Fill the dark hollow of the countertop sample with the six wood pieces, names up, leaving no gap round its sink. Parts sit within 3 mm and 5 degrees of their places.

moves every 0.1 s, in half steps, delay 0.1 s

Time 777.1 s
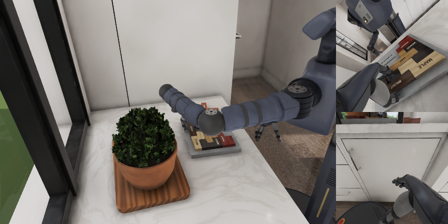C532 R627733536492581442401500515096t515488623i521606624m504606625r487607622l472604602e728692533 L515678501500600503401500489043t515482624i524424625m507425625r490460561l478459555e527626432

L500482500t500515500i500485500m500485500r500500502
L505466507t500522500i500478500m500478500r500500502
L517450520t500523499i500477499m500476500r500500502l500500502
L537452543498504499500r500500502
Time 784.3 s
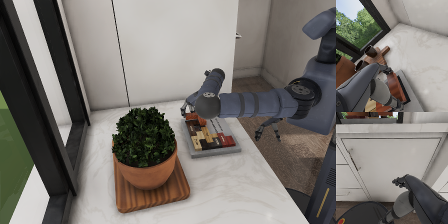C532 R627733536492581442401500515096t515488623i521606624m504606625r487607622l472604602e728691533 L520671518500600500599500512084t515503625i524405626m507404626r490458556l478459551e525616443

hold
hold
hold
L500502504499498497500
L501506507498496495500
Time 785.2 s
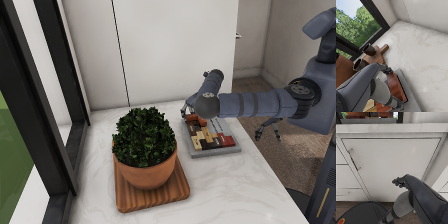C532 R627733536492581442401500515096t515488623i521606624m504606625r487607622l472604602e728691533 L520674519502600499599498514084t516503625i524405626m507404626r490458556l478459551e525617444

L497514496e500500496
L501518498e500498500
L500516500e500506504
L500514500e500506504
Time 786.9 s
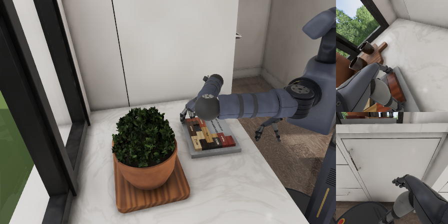C532 R627733536492581442401500515096t515488623i521606624m504606625r487607622l472604602e728691533 L520679518502600499599498514096t515511623i524397625m507394626r490460561l478460555e525618444

L500486500r500500502l501501503
L504470500r500500502
L520446501r500500502l500500502
L533428496r500500502
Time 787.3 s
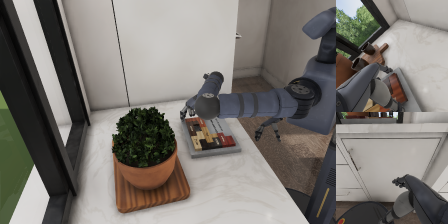C532 R626733536492581442401501515096t515488623i521606624m504606625r487607622l472604602e728691533 L521672518502600499599498514096t515512623i523398626m507394626r490460564l479461558e525616444

L533424469501500503500r500500502
L522428437e514462440
L497434416501498503500e523464413
L474442413e528482402
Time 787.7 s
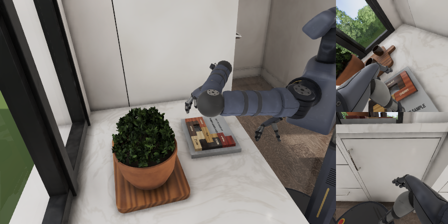C532 R627733536492581442401500515096t515488623i521606624m504606625r487607622l472604602e728691533 L525657507500600500599500514096t515512623i523398626m507394626r490460566l478462559e528609433

L472460435e524498425
L479476461
L490488484
hold
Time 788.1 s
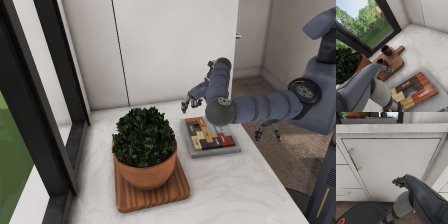C532 R627733536492581442401500515096t515488623i521606624m504606625r487607622l472604602e728691533 L521650497500600500599500514096t515512623i523398626m507394626r490460566l478461559e532609421

hold
hold
hold
hold
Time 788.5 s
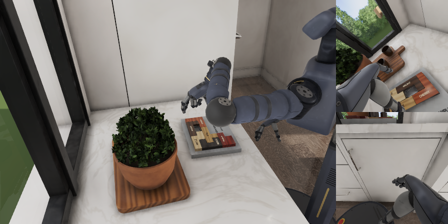C532 R627733536492581442401500515096t515488623i521606624m504606625r487607622l472604602e728691533 L521650497500600500599500514096t515512623i523398626m507394626r490460566l478461559e532609421

hold
hold
hold
hold
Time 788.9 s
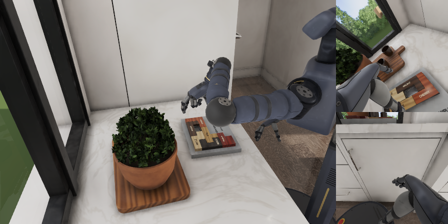C532 R627733536492581442401500515096t515488623i521606624m504606625r487607622l472604602e728691533 L521650497500600500599500515096t515512623i523398626m507394626r490460566l478461559e532609421

hold
hold
hold
hold
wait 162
done
